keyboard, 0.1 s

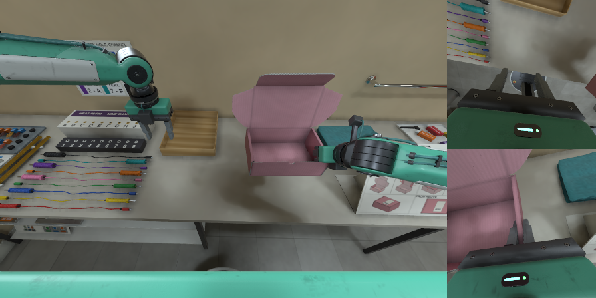R 334 431 381, 0 72 69, 100 -1 0, 9. L -205 360 395, 1 100 0, 100 -1 0, 60. Base. Head 0 47. Camera 680, 0 73 68, 100 0 0

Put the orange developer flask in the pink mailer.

R> x9 B -10 -13 -0.1
